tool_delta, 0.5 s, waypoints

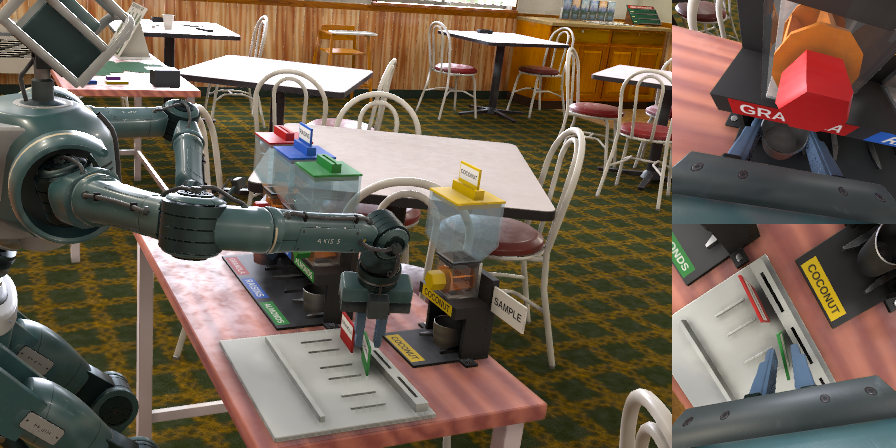R 103 605 1240, -2 97 25, 100 -1 9, 20. L -101 624 1684, 75 57 32, 39 0 -92, 57. Base. Camera 667, 3 31 95, 100 -8 0

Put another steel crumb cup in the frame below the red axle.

R497500510 L508500524500500500492 B500500500
